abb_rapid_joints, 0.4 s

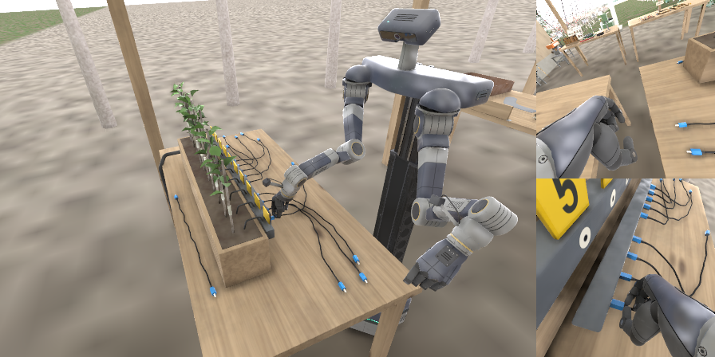R joints -49 56 53 44 -64 -82 122, 591 -2 51, 33 28 -90, -12 -94 -33, 0, tips 16 41 104, 18 59 108, 7 43 70, -10 40 62, -21 39 55. L joints 55 45 6 80 34 -104 -22, 435 534 216, 9 -32 -94, -96 -28 0, 16, tips 17 -25 107, 17 -68 107, 7 -44 74, -10 -40 66, -21 -39 59. Torso joints 687. Base. Camera 943 849 854, -30 -78 -55, -92 39 -5
T_ROB_R: MoveAbsJ [-48.8,56.5,53.0,44.1,-64.3,-82.0,122.4], vmax, fine, tool0;
T_ROB_R: g_MoveTo 0.0;
T_ROB_R: Set_thumb [16.2,41.2,104.4];
T_ROB_R: Set_index [18.1,59.1,108.4];
T_ROB_R: Set_middle [6.5,43.4,69.9];
T_ROB_R: Set_ring [-9.8,40.0,61.8];
T_ROB_R: Set_little [-21.1,39.1,55.3];
T_ROB_L: MoveAbsJ [55.2,44.8,5.7,80.3,34.3,-104.0,-22.2], vmax, fine, tool0;
T_ROB_L: g_MoveTo 15.7;
T_ROB_L: Set_thumb [17.0,-25.3,106.6];
T_ROB_L: Set_index [17.3,-68.1,107.4];
T_ROB_L: Set_middle [6.7,-43.9,74.0];
T_ROB_L: Set_ring [-9.6,-40.5,65.7];
T_ROB_L: Set_little [-21.5,-39.3,59.3];
Set_torso [687.1];
Set_base [0.0,0.0,0.0];

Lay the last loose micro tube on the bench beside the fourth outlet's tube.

T_ROB_R: MoveAbsJ [-57.8,52.5,55.1,62.6,-63.1,-87.4,110.6], vmax, fine, tool0;
T_ROB_R: g_MoveTo 12.3;
T_ROB_R: Set_thumb [16.1,27.1,105.9];
T_ROB_R: Set_index [17.1,68.8,107.6];
T_ROB_R: Set_middle [6.5,43.4,72.8];
T_ROB_R: Set_ring [-9.8,40.0,64.6];
T_ROB_R: Set_little [-21.0,38.8,57.9];
T_ROB_L: MoveAbsJ [52.0,49.3,6.0,67.1,40.6,-104.4,-27.1], vmax, fine, tool0;
T_ROB_L: g_MoveTo 15.8;
T_ROB_L: Set_thumb [17.2,-25.8,106.7];
T_ROB_L: Set_index [17.4,-68.2,107.3];
T_ROB_L: Set_middle [6.7,-43.9,74.1];
T_ROB_L: Set_ring [-9.7,-40.7,64.9];
T_ROB_L: Set_little [-21.3,-39.5,59.3];
Set_base [0.3,0.0,0.0];
